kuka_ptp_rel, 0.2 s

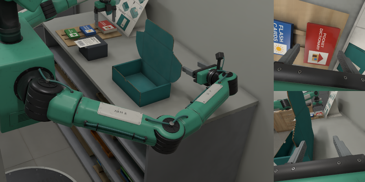R joints 74 40 -69 64 -28 71 -83, 731 -175 951, -2 98 -18, 100 2 1, 70. L joints 77 48 -57 46 68 -100 85, 713 593 838, 0 -1 -100, 100 3 0, 97. Torso joints 489. Base. Camera -202 -1226 1777, 44 69 -57, 86 -51 5

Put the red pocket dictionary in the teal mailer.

L: PTP_REL {A1 -1.77, A2 -0.11, A3 0.31, A4 -0.17, A5 -0.07, A6 1.62, A7 -0.13}
